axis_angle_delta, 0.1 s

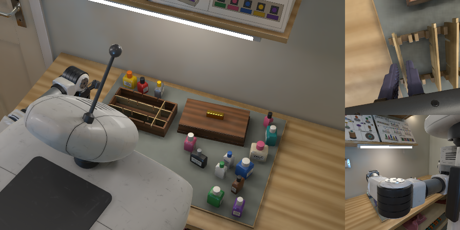R 536 366 54, 0 0 -100, 16 -99 0, 14. Base. Camera -230 -414 1303, 58 33 -75, 51 -86 1

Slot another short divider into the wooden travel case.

position: 0.0 0.0 -0.4; rotation: 0.06 -0.95 0.31 0.1
